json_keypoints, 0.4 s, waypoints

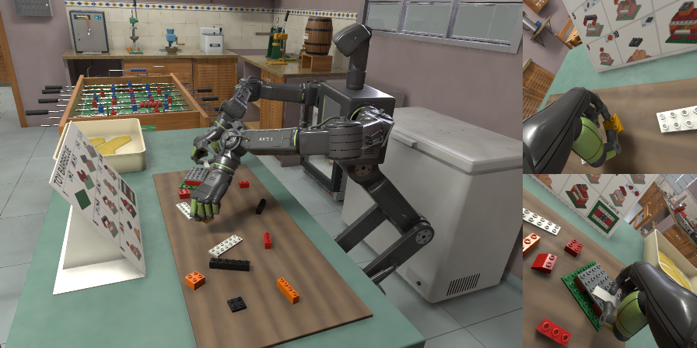R 556 26 66, 3 -1 -100, 99 14 3, 4, tips 18 33 106, 18 59 107, 7 45 63, -10 42 56, -22 42 51. L 571 356 47, 0 -1 -100, -71 -71 1, 8, tips 17 -30 107, 18 -62 108, 6 -45 63, -11 -43 56, -22 -42 51. Base. Camera 606 1221 581, -19 -89 -42, -98 19 4
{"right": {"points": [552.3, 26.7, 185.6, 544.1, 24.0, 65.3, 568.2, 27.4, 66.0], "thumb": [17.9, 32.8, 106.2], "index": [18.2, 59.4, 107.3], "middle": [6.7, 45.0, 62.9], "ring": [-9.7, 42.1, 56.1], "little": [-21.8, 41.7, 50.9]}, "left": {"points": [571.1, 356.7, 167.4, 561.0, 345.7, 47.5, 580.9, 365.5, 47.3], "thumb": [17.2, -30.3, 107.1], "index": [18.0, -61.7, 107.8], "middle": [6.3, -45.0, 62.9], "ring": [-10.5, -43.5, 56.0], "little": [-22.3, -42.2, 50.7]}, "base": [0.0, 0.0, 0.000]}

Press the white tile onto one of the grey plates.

{"right": {"points": [588.3, 30.4, 180.6, 582.4, 30.4, 60.3, 602.3, 27.4, 61.0], "thumb": [18.1, 35.8, 103.8], "index": [18.7, 53.8, 105.4], "middle": [6.7, 45.0, 62.8], "ring": [-9.8, 42.3, 56.0], "little": [-21.5, 41.7, 50.9]}, "left": {"points": [570.9, 356.8, 168.7, 563.8, 348.2, 48.8, 578.1, 362.2, 48.7], "thumb": [17.2, -35.0, 104.4], "index": [19.1, -56.4, 105.0], "middle": [6.3, -45.2, 63.6], "ring": [-10.7, -43.6, 55.8], "little": [-21.7, -41.3, 51.6]}, "base": [0.3, -0.7, 0.000]}
